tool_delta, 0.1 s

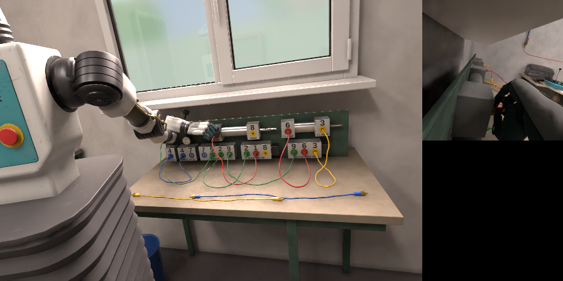R -23 336 1128, 63 77 14, 70 -47 -54, 0, tips 7 41 104, 18 60 109, 7 45 63, -10 44 56, -22 42 50. Base. Camera 478, -4 29 96, 99 14 0

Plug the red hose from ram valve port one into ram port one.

R502501499504500490500t514523482i507469477m500500500r500500500l500500500 B500500500
